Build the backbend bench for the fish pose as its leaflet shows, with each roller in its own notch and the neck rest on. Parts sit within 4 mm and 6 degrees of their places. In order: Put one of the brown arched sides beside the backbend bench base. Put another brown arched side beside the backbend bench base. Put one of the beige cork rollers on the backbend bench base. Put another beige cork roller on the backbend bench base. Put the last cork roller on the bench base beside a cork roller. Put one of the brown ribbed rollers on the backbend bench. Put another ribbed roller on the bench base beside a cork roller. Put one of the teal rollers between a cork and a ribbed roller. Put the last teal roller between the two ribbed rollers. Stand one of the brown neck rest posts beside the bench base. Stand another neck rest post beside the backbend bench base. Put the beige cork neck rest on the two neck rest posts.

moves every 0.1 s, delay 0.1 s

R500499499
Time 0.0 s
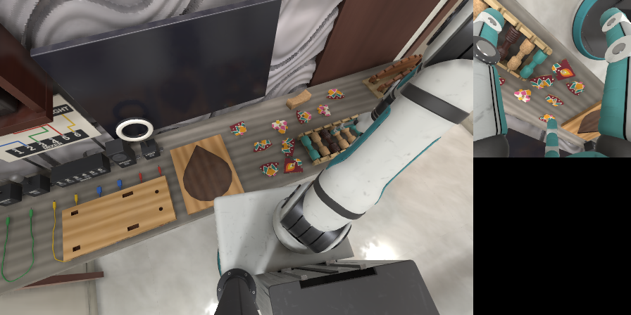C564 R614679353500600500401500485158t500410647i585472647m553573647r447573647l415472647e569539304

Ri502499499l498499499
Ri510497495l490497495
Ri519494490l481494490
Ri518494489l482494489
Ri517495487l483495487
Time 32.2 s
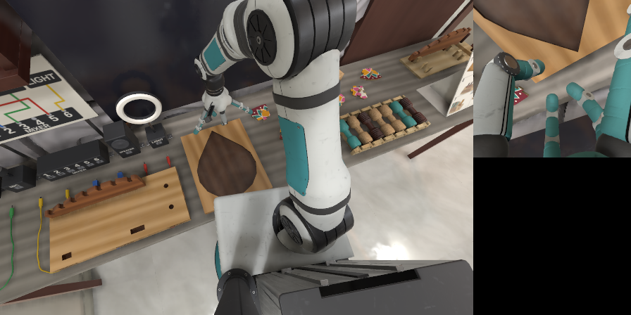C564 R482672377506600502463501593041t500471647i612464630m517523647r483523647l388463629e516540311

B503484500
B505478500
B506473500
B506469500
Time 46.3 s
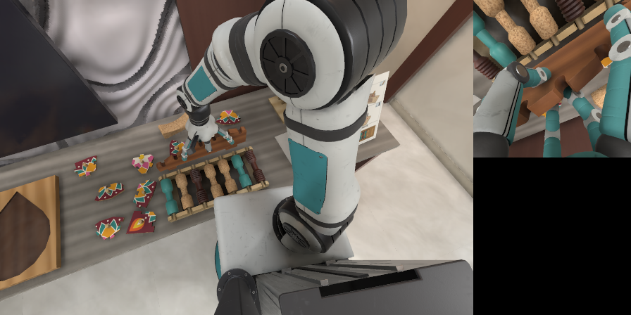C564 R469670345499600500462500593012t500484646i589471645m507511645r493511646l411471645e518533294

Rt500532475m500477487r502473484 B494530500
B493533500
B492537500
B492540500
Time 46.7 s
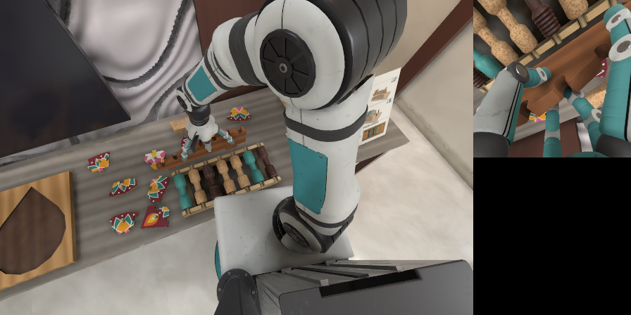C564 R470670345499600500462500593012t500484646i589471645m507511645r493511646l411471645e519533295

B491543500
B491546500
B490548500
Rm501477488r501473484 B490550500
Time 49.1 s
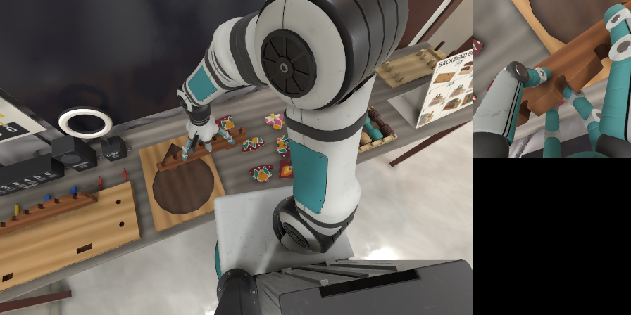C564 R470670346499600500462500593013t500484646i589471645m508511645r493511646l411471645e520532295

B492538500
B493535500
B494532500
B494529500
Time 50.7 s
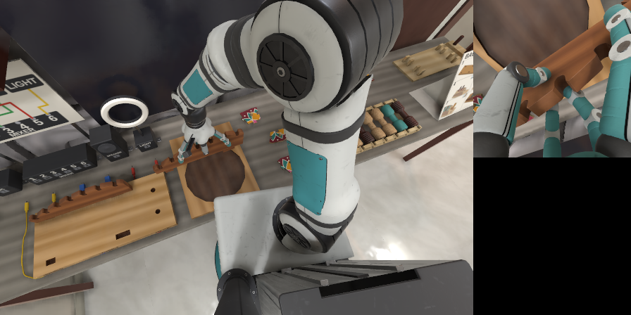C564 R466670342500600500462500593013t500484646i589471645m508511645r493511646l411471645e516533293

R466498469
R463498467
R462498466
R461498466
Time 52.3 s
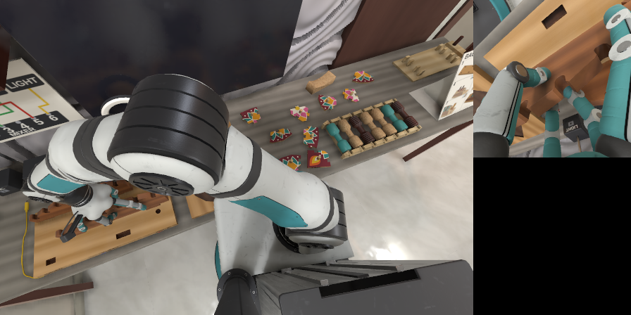C564 R398670284500600499464501593013t500484646i589471645m508511646r492511646l411471645e483547277

R462501467
R464502468
R469504472
R474506477
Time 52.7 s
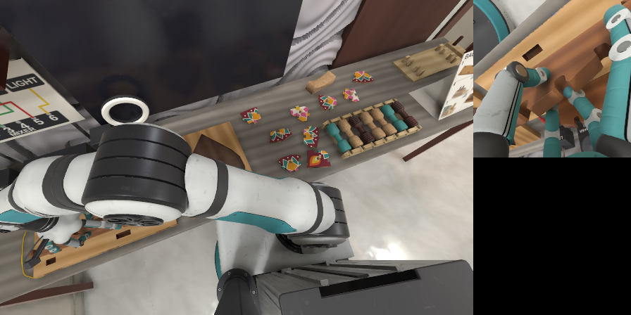C564 R380672269501600500464501593013t500484646i589471645m509511646r492511646l411471645e470560270

R480509482
R486511487
R493513493
R498514498
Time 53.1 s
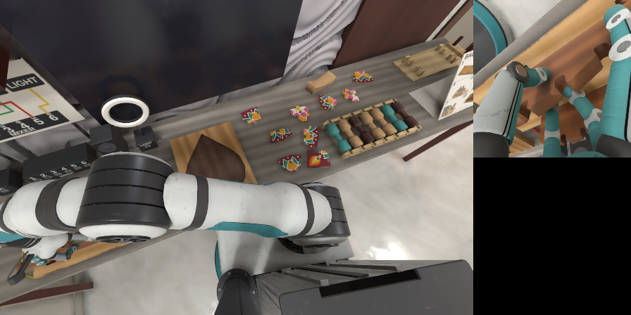C564 R373676263501600500464501593013t500484646i589471645m509511646r492511646l411471645e465567268

R500509500
hold
hold
hold
hold
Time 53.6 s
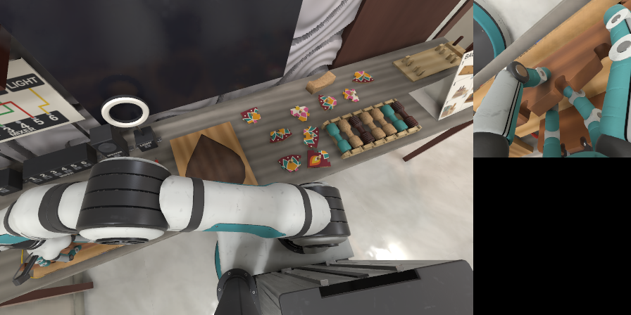C564 R373680263500600499464501593013t500484646i589471645m509511646r492511646l411471645e463570267

R501499500
R501501501
R502502502500501500500
R502502502
R501503501
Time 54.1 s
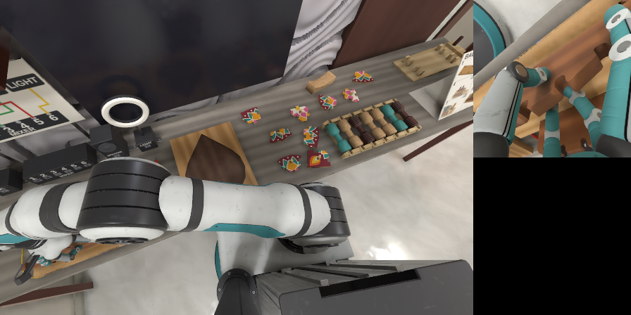C564 R373681263500600499465501594013t500484646i589471645m509511646r492511646l411471645e463570268

R501504500
R501503500
R501503500
R501503500
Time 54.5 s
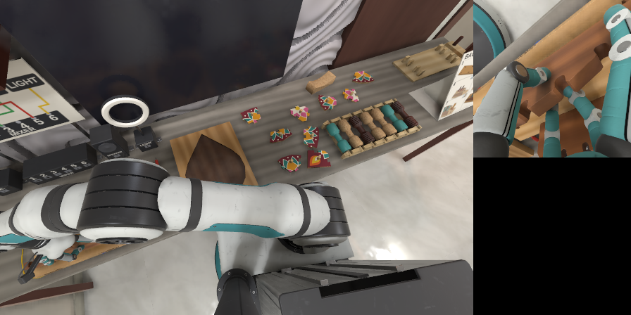C564 R373684263500600499465501594013t500484646i589471645m509511646r492511646l411471645e462572268

R501503500
R501503500
R501504500
R501503500
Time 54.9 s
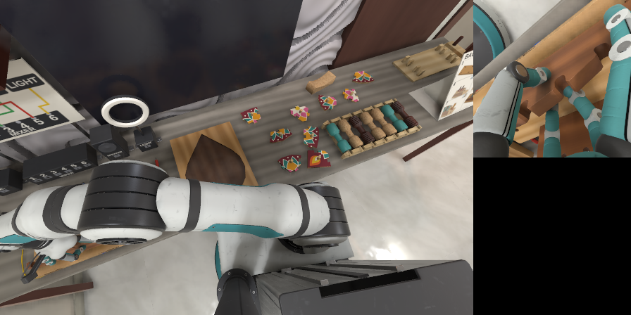C564 R373686263500600499465501594013t500484646i589471645m509511646r492511646l411471645e462573268

R501501500t500534472m505477489
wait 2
Rt500519488m502488495r502488494
Rt500499500m500499500r500499500
Rm501500500r499500500
Rm501500500r499500500
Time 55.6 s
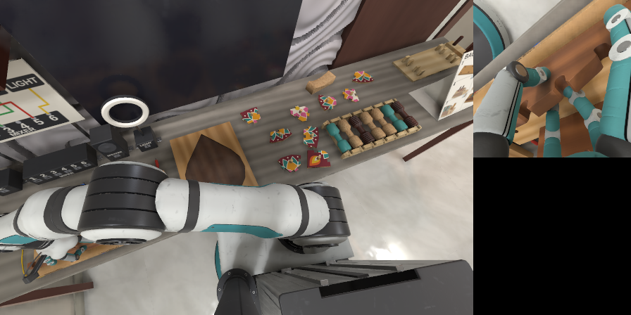C564 R372687263500600499465501594015t500482647i589471645m509512646r493512647l411471645e461573268

R502500500t500501500m502501500r499500500
Rt500500499i502499499r498501500l498500499
R501497501t500496499i504499498m504504499r495504499l496499498
R501493501t500491499i514496493m506508500r492509499l487496492
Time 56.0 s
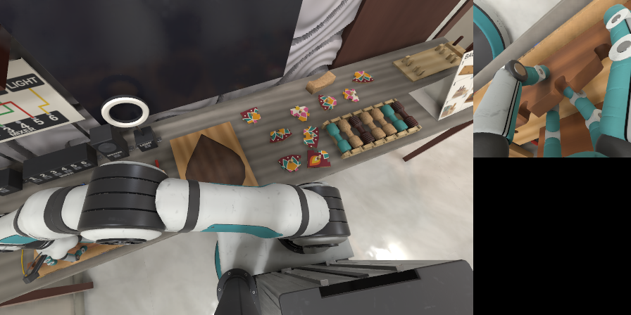C564 R373687263501600499465501594019t500481646i589471644m510514646r491514647l410471645e461573268

R501485500t500492500i514495492l484495490
R502478500t500497501i515495490m503505501r496505501l485495490
R501473500i511496491m500502501r499501501l489496491
R502471501i508497493l493498494
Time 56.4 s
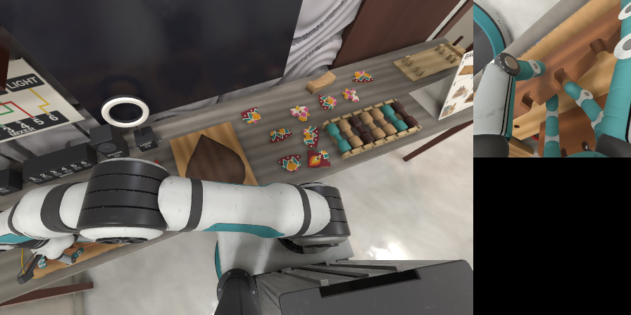C564 R373681263500600499465501594037t500473646i604466637m516520646r485521646l395466636e463570268

R508474505i505498496l496499496
R515479510
R526485518i501500499l497498497
R536490524500501500500l498499497
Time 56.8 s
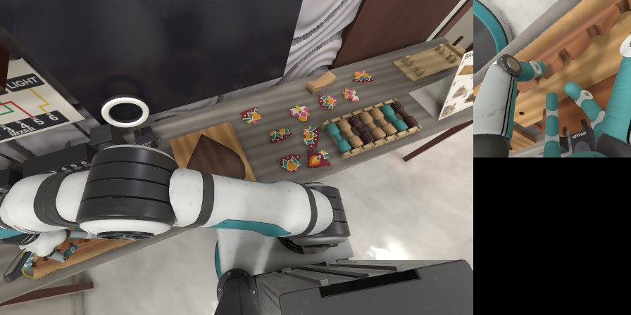C564 R377670266500600499465501594036t500474647i613463629m515521647r485521647l390465632e470560270

R543494528500502500500l497499497
R546497530500504500500
R547500530500505500500i502499498
R546501530501505500500i502499498
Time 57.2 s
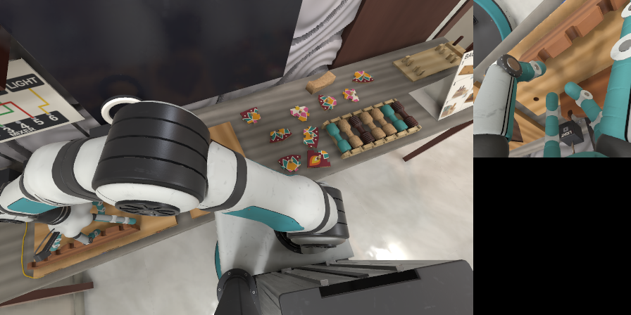C564 R393668277499600499468501595036t500474647i609465633m515521647r485521647l387463629e480550274

R546502531501506499500
R547502531501508499500i504499496
R547502530501509499500
R546502530501509500500
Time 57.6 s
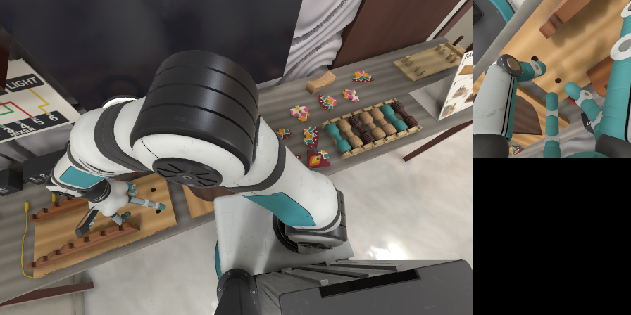C564 R413669291499600500478500597036t500474647i608465633m515521647r485521647l387463629e492541278

R546502530501509500500
R547502530501509499500
R547502531501509499500
R546503531501509500500
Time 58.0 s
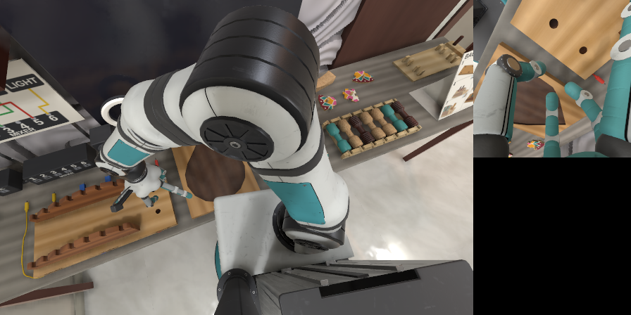C564 R433670304499600501491499600036t500474647i609465633m515521647r485521647l387463629e503535282

R546503530501509500500
R546502530501509499500
R546502530501509499500
R546502530501509499500
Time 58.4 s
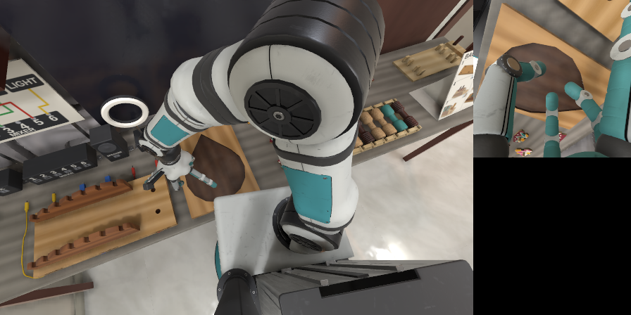C564 R456672319499600502507498600036t500474647i609465633m515521647r485521647l387463629e515531286

R547502530501509499500
R547502531501509499500
R547502530501509499500
R547503528501509499500
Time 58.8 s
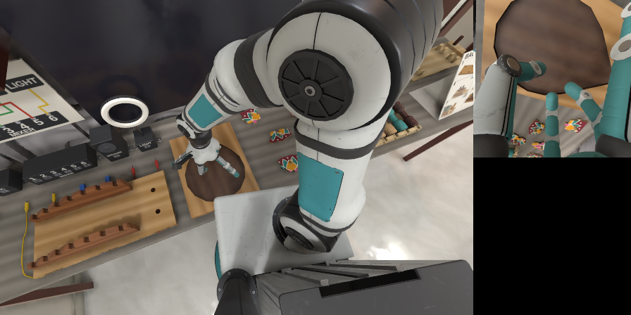C564 R474673331500600502519498598036t500474647i609465633m515521647r485521647l387463629e521530287

R548503527501509499500
R549502526501509499500
R550502525502509499500
R551502524502509499500
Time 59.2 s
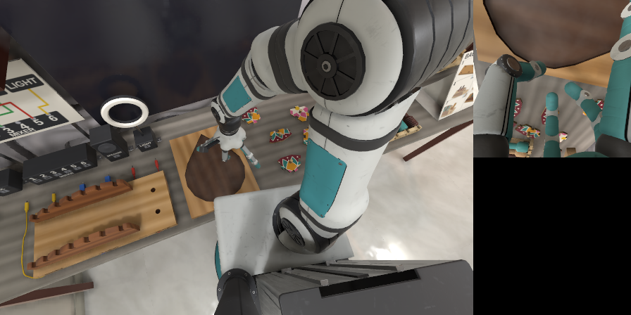C564 R497675344501600502534498594036t500474647i609465633m515521647r485521647l387463629e528530291

R551502523501509499500
R552502521501509499500
R552502520501509499500
R553502518501509499500
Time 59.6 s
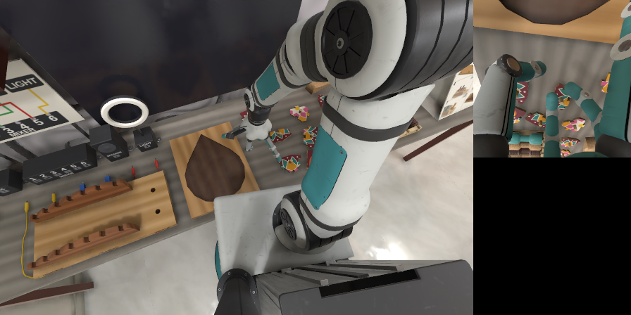C564 R517676352501600503545497589036t500474647i609465633m515521647r485521647l387463629e532530294

R553503517501509498500
R554503516501509498500
R554502515501509499500
R554502515501509499500
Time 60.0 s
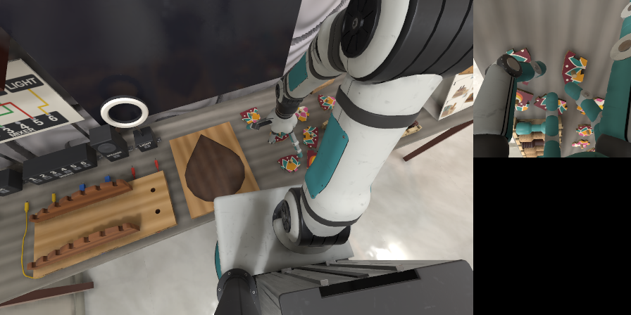C564 R540677359502600504557496582036t500474647i609465633m515521647r485521647l387463629e539531299

R554502515501509498500
R554502515501509498500
R554502514500509499500
R555503515500509499500
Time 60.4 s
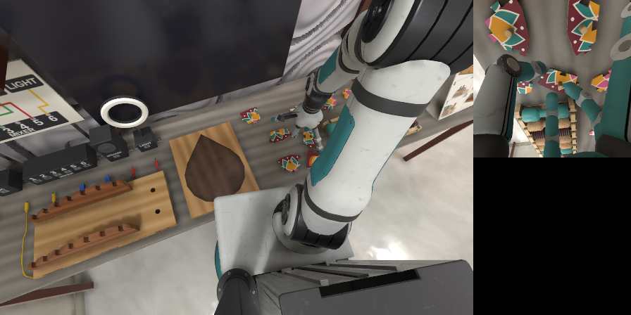C564 R563679366503600504568495573036t500474647i609465633m515521647r485521647l387463629e547534304

R555503515501509498500
R554502515501509498500
R553502514500509499500
R554502514500509499500
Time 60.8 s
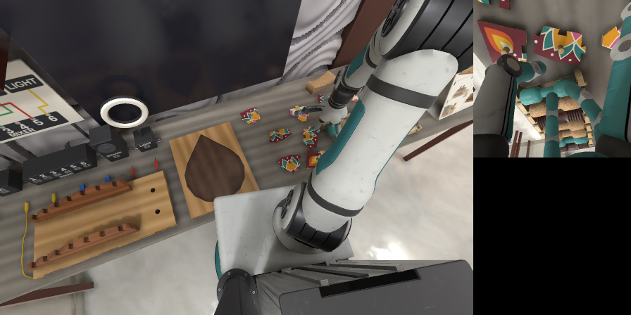C564 R587680372505600504577494563036t500474647i609465633m515521647r485521647l387463629e557538311

R554502514501509498500
R553502514501509498500
R553502514500509499500
R549502513500508499500
